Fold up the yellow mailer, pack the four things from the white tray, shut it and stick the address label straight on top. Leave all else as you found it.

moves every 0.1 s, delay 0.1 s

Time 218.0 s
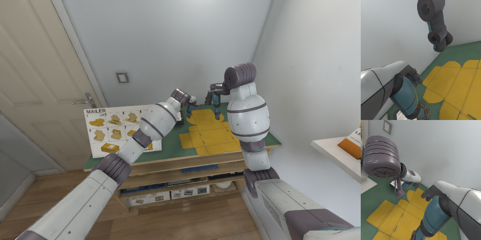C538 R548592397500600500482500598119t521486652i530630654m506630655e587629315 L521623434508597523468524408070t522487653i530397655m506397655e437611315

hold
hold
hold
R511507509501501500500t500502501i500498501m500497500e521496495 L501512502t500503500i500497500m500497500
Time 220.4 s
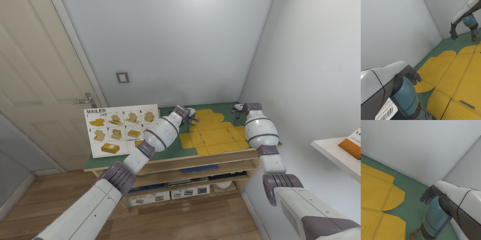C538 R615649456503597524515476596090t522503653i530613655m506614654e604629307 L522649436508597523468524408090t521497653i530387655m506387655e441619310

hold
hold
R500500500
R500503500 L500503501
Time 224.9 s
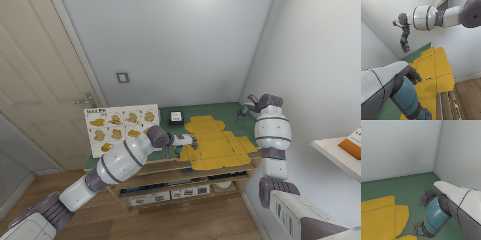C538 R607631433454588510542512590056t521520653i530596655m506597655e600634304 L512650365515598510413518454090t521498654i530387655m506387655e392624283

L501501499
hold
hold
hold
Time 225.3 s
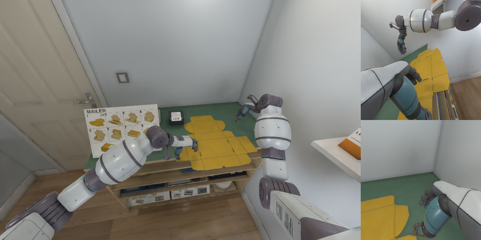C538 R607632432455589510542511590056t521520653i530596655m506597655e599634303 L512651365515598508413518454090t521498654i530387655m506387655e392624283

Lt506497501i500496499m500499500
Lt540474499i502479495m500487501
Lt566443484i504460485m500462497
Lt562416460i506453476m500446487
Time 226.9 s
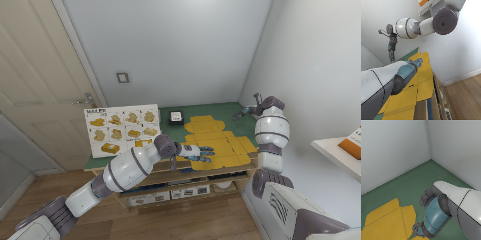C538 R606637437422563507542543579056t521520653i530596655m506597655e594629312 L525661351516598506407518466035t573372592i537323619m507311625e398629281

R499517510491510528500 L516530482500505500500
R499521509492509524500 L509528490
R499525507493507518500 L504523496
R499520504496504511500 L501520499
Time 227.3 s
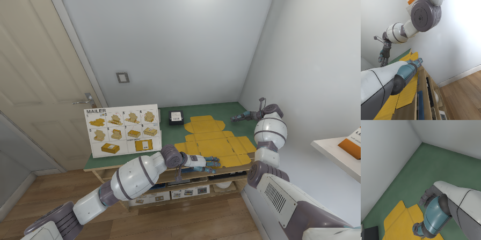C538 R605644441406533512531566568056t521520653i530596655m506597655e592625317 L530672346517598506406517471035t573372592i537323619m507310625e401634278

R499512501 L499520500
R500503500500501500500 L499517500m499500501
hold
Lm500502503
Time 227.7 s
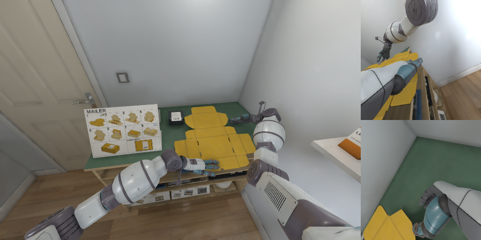C538 R605646442405529513530568567056t521520653i530596655m506597655e591625317 L529678346517598506406518470036t573372592i537323619m506309624e401635276

hold
L500501500499501501500
Lm500503503
Lm500503503
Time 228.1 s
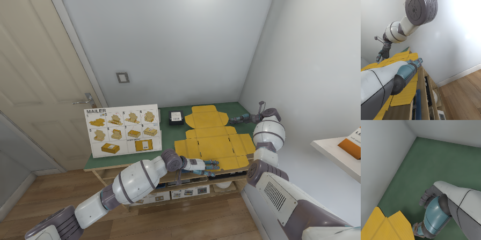C538 R605646442405529513530568567056t521520653i530596655m506597655e591625317 L529678346517598505406518471035t573372592i537323619m507310625e401635276

Lm499502503
hold
R500499500
R497486497 Lm500502502
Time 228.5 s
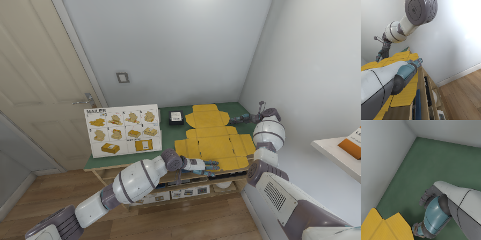C538 R605646442405530513530568567056t521520653i530596655m506597655e591625317 L529678346517598505406518471035t573372592i537323619m506311627e401635276

R492469494 Lm500503503
R478471493e482508499
R464486494 Lm499500500
R455499494
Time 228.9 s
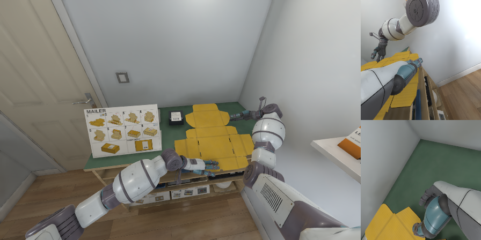C538 R597637440406530513531568567056t521520653i530596655m506597655e584629316 L529678347517598505406518471034t573372592i537323619m506312628e401635277

R456500495500499501500 Lm500500499
R470500497 L501491501m500500499
R487500499 L503481501
R498504500 L504474501
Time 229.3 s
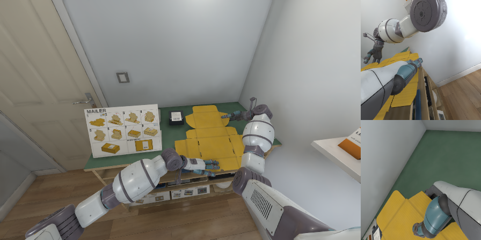C538 R585637438405530513530568567056t521520653i530596655m506596655e577634313 L530674347517598505406518471035t573372592i537323619m506311626e402634277

R501511500 L503474501
R500515500 L502479509
R500515500 L501487521500501500500
R500515501 L501491534500503500500
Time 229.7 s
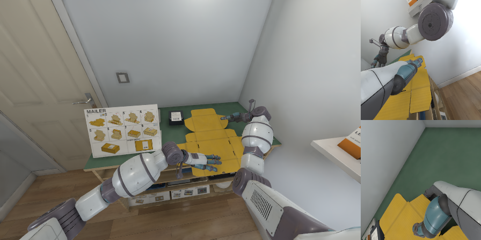C538 R584642438405529512530568567056t521520653i530597655m506596655e577634313 L531666350516599505406517472035t573372592i537323619m506311626e403631283

R500515501 L501489544500504500500
R500511500 L501489549500504500500
L501493548500504500500
L501501538500503500500
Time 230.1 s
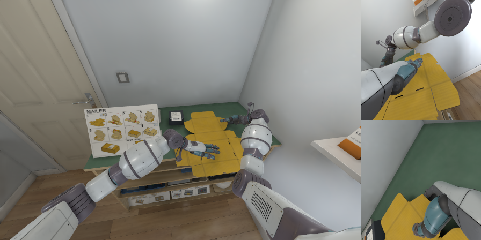C538 R584647438405529512530568567056t521520653i530597655m506597655e577635311 L531662369517599504404517477035t573372592i537323619m506311626e409624294

L501507527500502500500
L500514515
L500517506
L499521500
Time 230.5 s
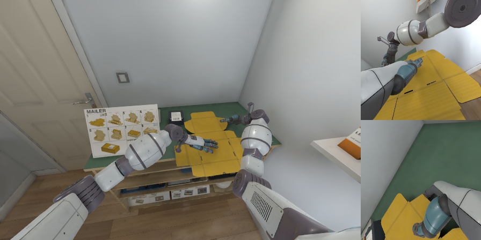C538 R584647438405529513530568567056t521520653i530597655m506596655e577635311 L531667377517599503404517479035t573372592i537323619m506311626e414624297

L499520499
L500519500m500501501
L500521500m501501502
L501518499m501502503
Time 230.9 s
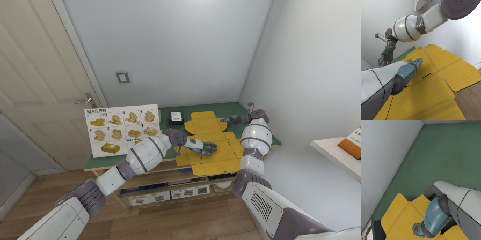C538 R584646438405529513530568567056t521520653i529597655m506596655e577635312 L531674377519598504404520479038t573372592i537321617m506307621e415627295

Ri501499500 L501512499m501503504
Lm501505507
Ri500498499 Li501503504
Li501504505m501507508
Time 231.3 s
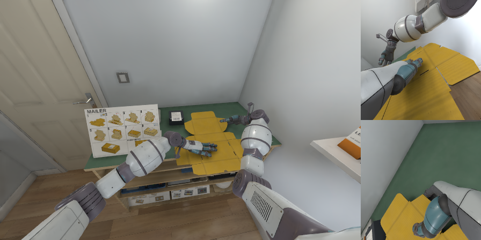C538 R584647438405529513530568567056t521520653i530597655m506596655e577635312 L531675377522597505405522479039t573372592i538319615m506305619e415628293

Lm501509511
Ri500498500 Li500505506m500510512
R501499502 Li500505507m500509511
Li500506507m500510512
Li500506507m501511513
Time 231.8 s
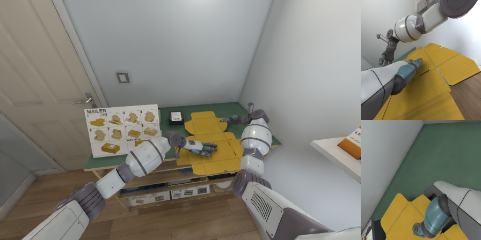C538 R584646438405529513530568567056t521520653i530596654m506596655e577635312 L531675377522597505405523479038t573372592i538320617m506306621e415628293

Li500506507m501512513
Li500506507
R500495495502499500500 Lm500512513
R500481480508497499500 Li500505505m500513514
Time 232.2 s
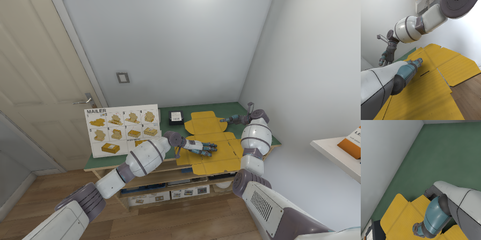C538 R584646438405529512529567568056t521520653i530596654m506596655e577635312 L532674377523597505405523479037t573372592i538322619m506308623e415628293

R501469468514495498500
R503463465518494498500i500498501e505522470 Li500505506m500513514
R504464466521494498500e510520469 Lm500514515
R506469465522494498500 Li500505506
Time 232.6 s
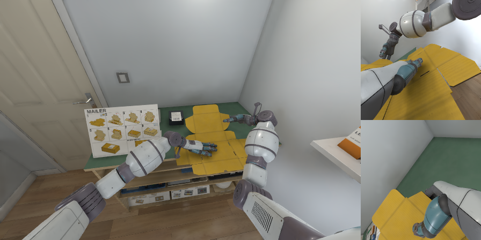C538 R585632424406530513527548583057t521520653i530598655m506596655e578644300 L532674377523597505405524479036t573372592i538322619m506308623e415629293

R507474462523494500500e503519467 Li500504505m501515515
R508481458524494503500i501497499e506521460 Li500504504
R510488455524495506500e506522455
R510495454524496508500e510521448 Lm501515515e501492509
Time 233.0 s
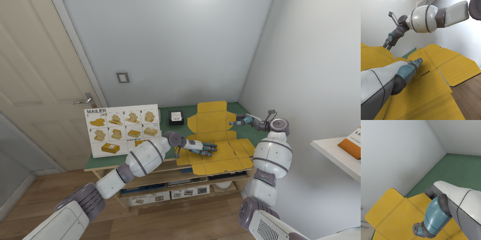C538 R588623407404525515520518596056t521520653i530596655m506597655e580652284 L532674377523597506405524479036t573372592i538323620m506309624e415629293

R510499454521497509500e512518446 Li500505504
R510503455513498510500e513514447 Lm501515515
R509505457506499509500i499499500e511511451 Lm501516515
R508508459501499506500i499500500e507509456 Li500506506m501516516
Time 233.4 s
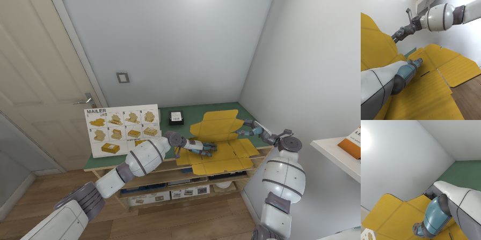C538 R591623389402511517517500599056t521520653i530594654m506598655e584658262 L532674377523597506405524479035t573372592i538324620m506309624e414628294

R507512461i499501500m500497499e512505454
R506516465i500502500e512503455 Lm501516516
R505515472e507502465 Li499506506
R503510484500500501500m500497499 Li499506506
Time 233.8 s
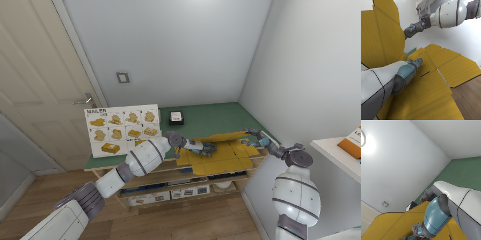C538 R593628374402509516517500599057t521520653i530596654m506599655e588660246 L532674377523597506405524479035t573372592i537324620m506310625e414628294

Rm499495499
Li500505506m502517516
R501502502m499494499
R500500506m500494499 Li501505507
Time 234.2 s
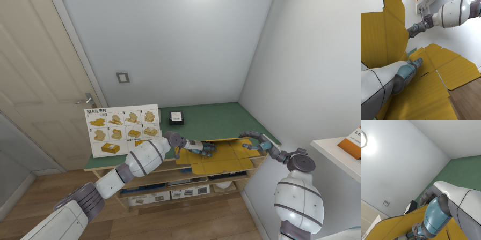C538 R594628373402509517517500599057t521520653i530596654m506598655e588661244 L532674377524597506405524479035t573372592i537324620m506310625e414628293

R497495518m500494499 Li501504505m502517516
R495489533498501499500 Li501503504
R493486547496502498500 Lm502517516
R492485556493502496500
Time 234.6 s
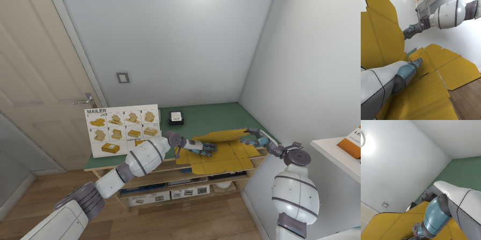C538 R592624384402510517517502598054t521520653i530596654m506593654e590659254 L532674377523597506405524479034t573372592i538324621m507310625e414628294

R491488560489502493500m499500500e521484547 Li500504504
R491493561484503492500m500501500e524479549
R491499560482504492500e522476549
R492504556486503492500m500502501e516477545 Li500502502m501517516
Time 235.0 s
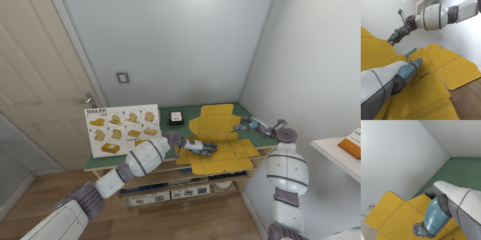C538 R588622408404522516521519596055t521520653i530596654m506594654e599651273 L532674377523597506405524479034t573372592i538324621m507311626e414628294

R492509549498501492500m500502501
R492512542512498493500 Li500501501
R492514535525496493500 Lm500517517
R491512532528495494500
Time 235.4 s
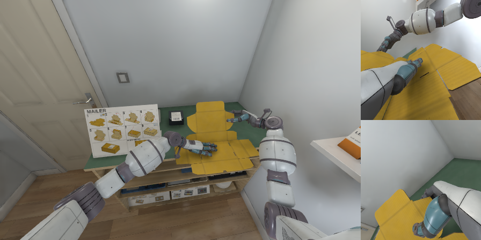C538 R585626425406529516519505598055t521520653i530596654m505596655e598645287 L532674377523597506405524479035t573372592i538323620m507310625e414628294

R486505532522497497500m500501500
R481493533511500501500
R477484532498504505500 Li500501501m500517516
R479480524495504506500
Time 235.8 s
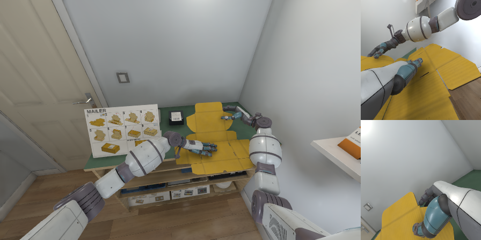C538 R578623437405525520517487598056t521520653i530596654m505596655e590643297 L532674377523597506405524479035t573372592i538323620m507310625e414628294

R486483508504501502500
R494489495515497497500 Lm500518517
R498493489521495495500
R500492489523495495500
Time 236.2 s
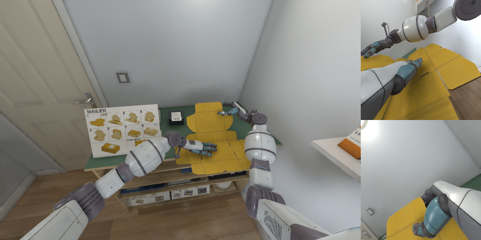C538 R574617438405524521514472595056t521520653i530596654m505597655e586643298 L532674377523597506405524479035t573372592i537323620m506310625e414628294

R502491488524494495500
R504489487526493495500
R506489486526493495500
R506491485526493495500
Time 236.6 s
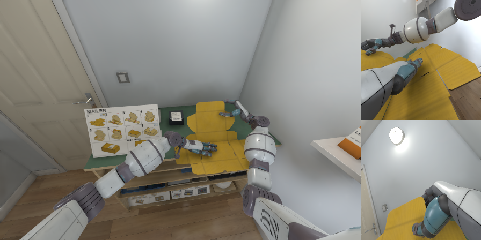C538 R575613432405523522504439579057t524519653i530597654m505597655e584642300 L532674377523597506405524479035t573372592i537323620m506310625e414628294

R506492484527493494500i500499500
R506493484528493494500t496501500 Li501501501m500519517
R506495483528492493500t494501500
R506496485526492494500t492501500
